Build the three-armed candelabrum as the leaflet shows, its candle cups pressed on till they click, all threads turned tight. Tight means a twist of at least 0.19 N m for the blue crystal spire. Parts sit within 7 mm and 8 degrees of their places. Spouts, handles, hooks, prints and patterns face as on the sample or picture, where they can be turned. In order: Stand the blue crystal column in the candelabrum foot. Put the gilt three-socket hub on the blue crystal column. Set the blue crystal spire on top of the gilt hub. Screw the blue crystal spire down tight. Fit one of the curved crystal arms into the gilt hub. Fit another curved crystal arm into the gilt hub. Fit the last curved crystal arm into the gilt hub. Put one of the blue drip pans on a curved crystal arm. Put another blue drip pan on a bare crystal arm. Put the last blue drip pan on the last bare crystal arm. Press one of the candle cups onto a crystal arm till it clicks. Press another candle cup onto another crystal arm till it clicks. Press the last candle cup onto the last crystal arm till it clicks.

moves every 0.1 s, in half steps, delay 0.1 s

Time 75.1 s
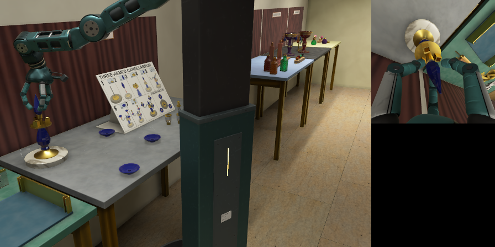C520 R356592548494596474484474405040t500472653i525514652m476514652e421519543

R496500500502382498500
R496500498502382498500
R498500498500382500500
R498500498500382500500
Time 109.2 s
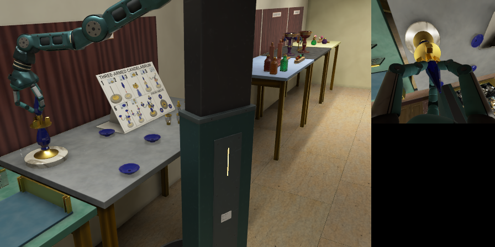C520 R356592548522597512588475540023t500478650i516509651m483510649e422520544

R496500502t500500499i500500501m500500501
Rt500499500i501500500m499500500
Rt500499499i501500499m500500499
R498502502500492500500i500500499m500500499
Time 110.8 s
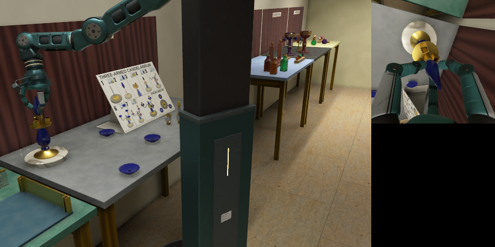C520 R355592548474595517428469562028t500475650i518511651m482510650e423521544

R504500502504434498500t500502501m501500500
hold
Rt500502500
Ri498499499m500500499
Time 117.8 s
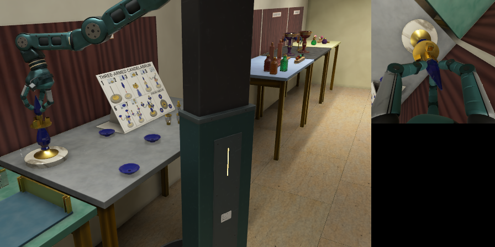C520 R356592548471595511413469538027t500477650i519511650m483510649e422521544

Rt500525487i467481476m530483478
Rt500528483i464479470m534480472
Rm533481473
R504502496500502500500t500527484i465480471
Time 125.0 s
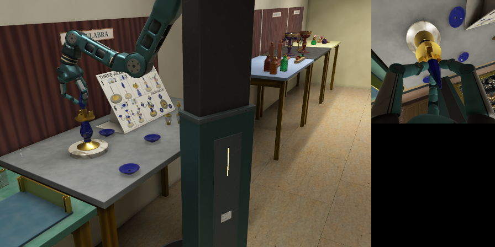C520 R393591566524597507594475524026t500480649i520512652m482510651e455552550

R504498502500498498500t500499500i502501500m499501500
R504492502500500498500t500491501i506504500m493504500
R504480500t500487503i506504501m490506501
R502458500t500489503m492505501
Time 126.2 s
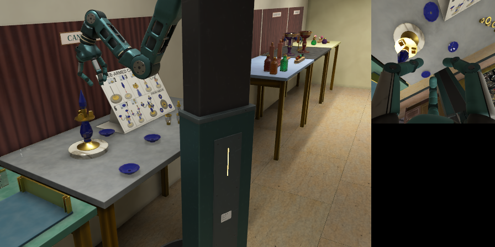C520 R414576579521598504598479496048t500468652i528516652m472516652e466557553

R592568555504534502500
R592568553504534504500
R592566555504534504500
R592566555504532504500
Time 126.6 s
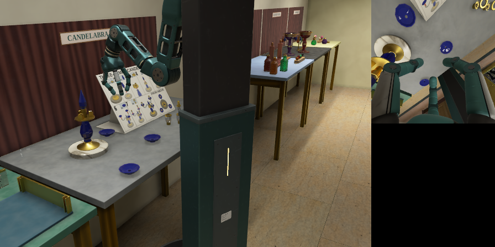C520 R433590590519598501594483472048t500468652i528516652m472516652e484562548

R594566555504532502500
R594568555504532502500
R592568555504534504500
R590568556502534504500
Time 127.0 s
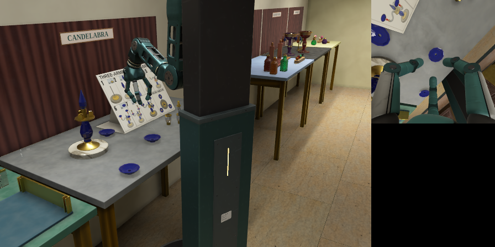C520 R452604601516599499585485450048t500468652i528516652m472516652e494563541

R590564554502532502500
R583560550504530502500
R573552545504526502500
R556542535502520500500
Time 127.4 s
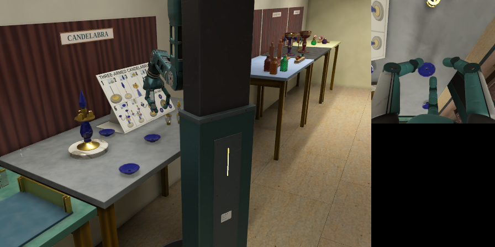C520 R469617611513599496573488432048t500468652i528516652m472516652e496563539

R541530526502514500500
R526518518502510500500
R513508509
R504502504
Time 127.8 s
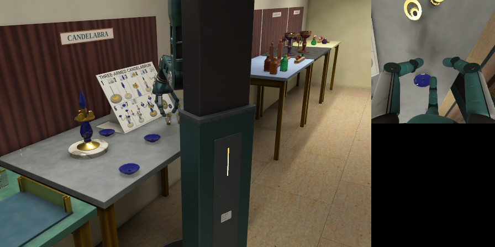C520 R476621615513599496567488427048t500468652i528516652m472516652e496563541

hold
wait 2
B497500496
B489500485
B478501468
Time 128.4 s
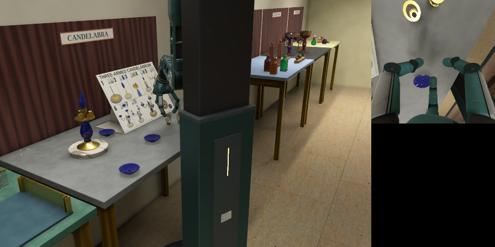C520 R477621615513599496567488427048t500468652i528516652m472516652e497563539

B466501451
B457502439
R505498493 B451503431
R504498496 B450503427
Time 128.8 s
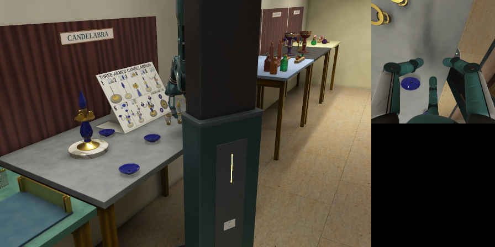C520 R498621606512599494555488418048t500468652i528516652m472516652e508563527

B451503431
B456503437
B463502447
B473501463
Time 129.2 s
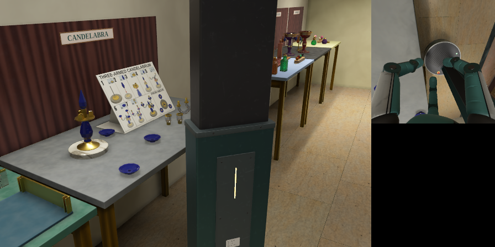C520 R524621589511599492538488408048t500468652i528516652m472516652e518563511

B485501480
R497502506 B498500489
B511500485
B522500470
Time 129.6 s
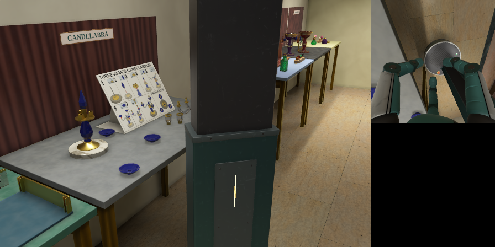C520 R531621583510599492533489406048t500468652i528516652m472516652e519563508

B533499453
R502502504 B543498439
B550497430
B554496425
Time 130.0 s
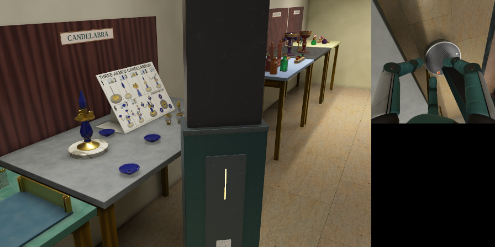C520 R542621596509599490520489403048t500468652i528516652m472516652e521563525

B555496424
B554496426
R502500498500502500500 B550497432
B544497441
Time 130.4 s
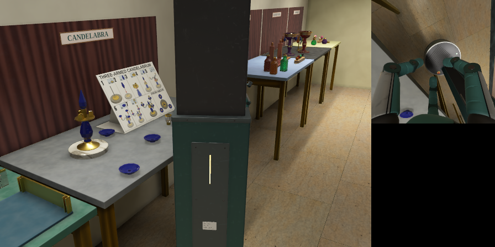C520 R563621612507599488499488401048t500468652i528516652m472516652e527563546

R500498496500500500500 B535498453
B524499467
B512499485
R496498496 B506499501
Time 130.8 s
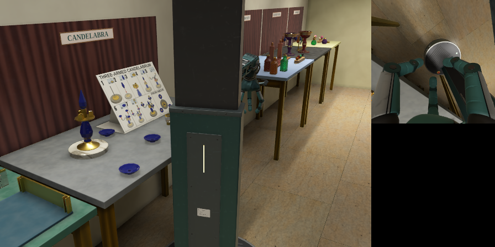C520 R578622620505599487486488402048t500468652i528516652m472516652e532563557

B509500516
R498498498 B518500531
B529501544
R501504512 B537501556
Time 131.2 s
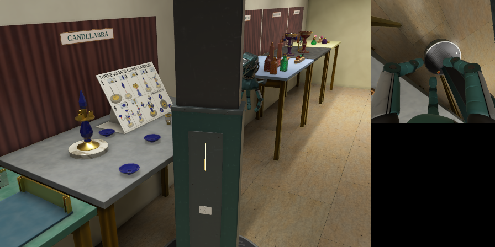C520 R574621625506599488491489401048t500468652i528516652m472516652e532563563

B543502566
R498502504500498500500 B548503574
B551503579
B552504580
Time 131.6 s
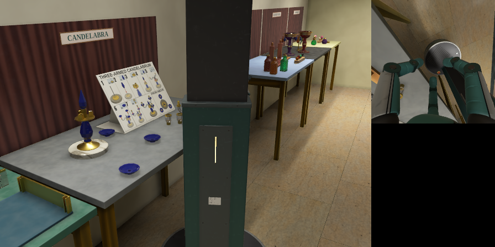C520 R559621652508599489511488401048t500468652i528516652m472516652e530563583

B552504580
R498500502 B550503576
B545503568
B539502561
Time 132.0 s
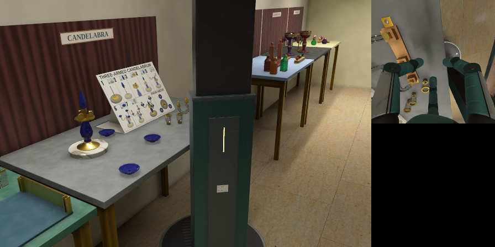C520 R537621678510599491532488406048t500468652i528516652m472516652e523563603

B532502550
R501498494 B524501535
B515501522
hold
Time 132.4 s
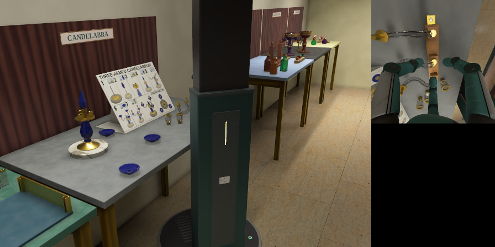C520 R520621690512599493544488411048t500468652i528516652m472516652e518563613

R504498498500502500500
hold
R502498498
hold
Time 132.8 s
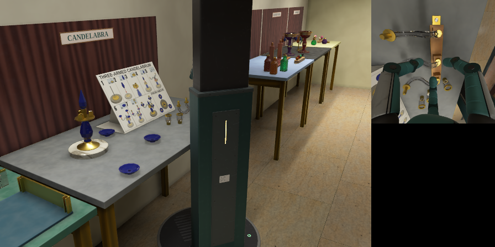C520 R520621690512599493544488411048t500468652i528516652m472516652e518563613

hold
hold
hold
hold
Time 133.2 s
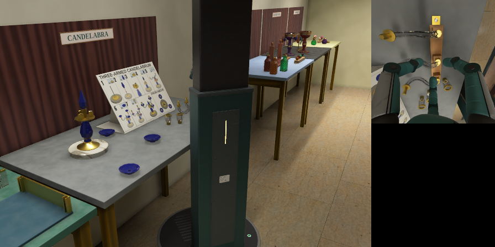C520 R520621690512599492544488411048t500468652i528516652m472516652e518563613

R499510490500498500500t500502500i498499500m502499500
R496522484500496500500t500504500i496498500m504498500
R495534486t500504500i496498500m504498500
R497540492500498500500t500504500i496498500m504498500
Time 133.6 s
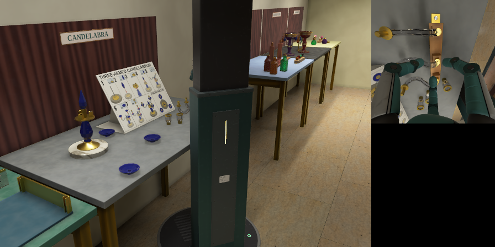C520 R519624688512599493546488412043t500471652i526515652m474515652e518563611

R500536496t500504500i496498500m504498500
R500528498t500504500i496498500m504498500
R500518500t500504500i496498500m504498500
R500510500t500504500i496498500m504498500
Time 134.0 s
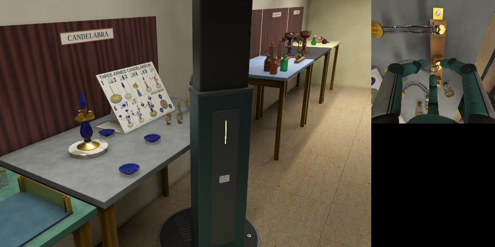C520 R519631688512599492546488412033t500476652i521512652m479512652e518563611

Rt500504500i496498500m504498500
Rt500504500i496497500m504498500
Rt500504500i496497500m504498500
R500500500t500504500i496497500m504498500
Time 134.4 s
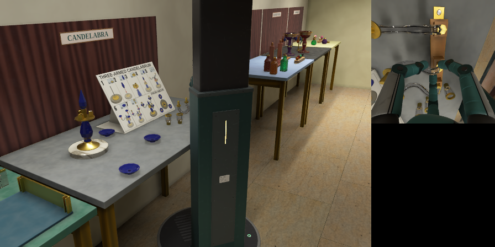C520 R519632688512599493546488412023t500480652i517510653m483510652e518563611

Rt500499500i495497500m500500499
Rt500504498i494497497m506497497
Rt500513493i484491490m517490490
Rt500521489i475486482m527485483
Rt500521489i474485480m529483480
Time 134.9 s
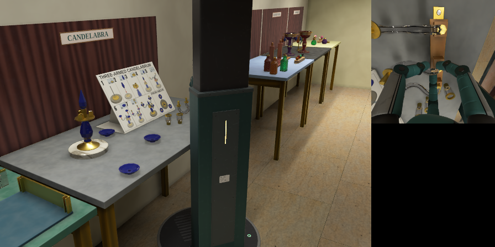C520 R519632688512599493546488412015t500485650i512507651m484509652e518563611

Rt500518490
R500498502i477487482
R500488502i477487483
R498476502
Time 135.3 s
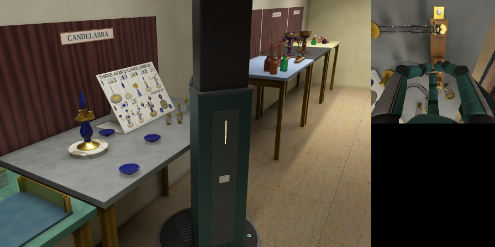C520 R519631688512599492546488412011t500488650i510506650m484509652e518563611

R498460500502494500500
R496448498504486502500
R491442495508470503500
R483444488512454503500
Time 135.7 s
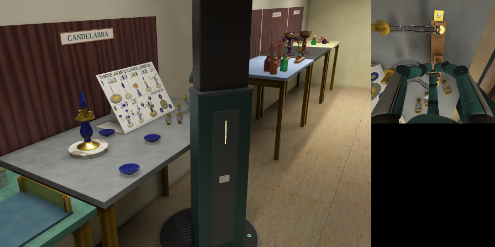C520 R518623688512599495552490415011t500489649i509505650m484509652e518563609

R474450482516444502500
R466456477516440502500
R458464476514440501500
R454468476514442501500
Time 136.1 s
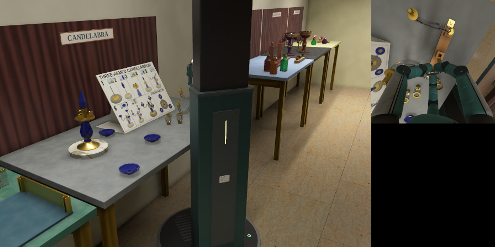C520 R513613684509599511581499442010t500489649i509505650m484509652e518563602

R452474477514442501500
R450480477514440501500
R450484477514440501500
R449486475512442499500
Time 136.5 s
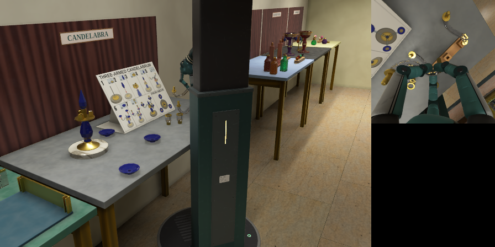C520 R502608680502597524598502480010t500490649i509505650m484509652e518562597

R449486475512442499500
R450488477514442501500
R452490477514440501500
R453490474514440501500
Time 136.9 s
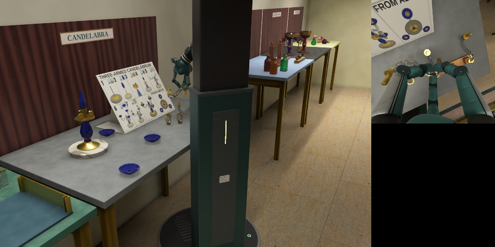C520 R491605675491594533598501522010t500490649i509505650m484509652e520562595

R451490473516442500500
R451490471516442500500
R451490471516442500500
R451490471518442500500
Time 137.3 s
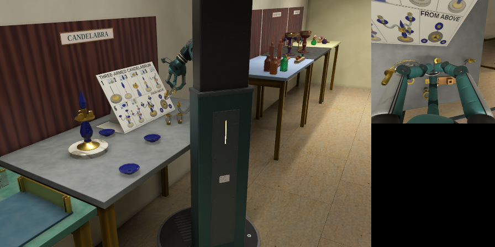C520 R481603669477590537580496560010t500490649i509505650m484510652e521562595

R451492469518442500500
R451492467520442500500
R450492465520444500500
R448492463520444500500
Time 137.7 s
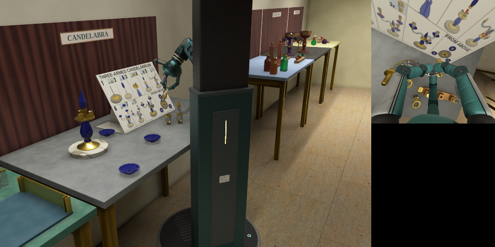C520 R470601663462585537549485586010t500490649i509505650m484510652e524562596

R446492463522444502500
R446492463522444502500
R444492463524446500500
R444492463524446500500
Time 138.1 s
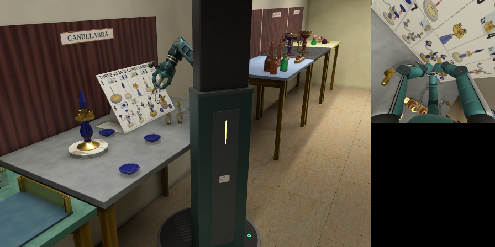C520 R459600655448579532513470595010t500490649i509505650m484510652e525562599

R444494461526446499500
R444494461526446499500
R444494461528446497500
R446494459528448497500
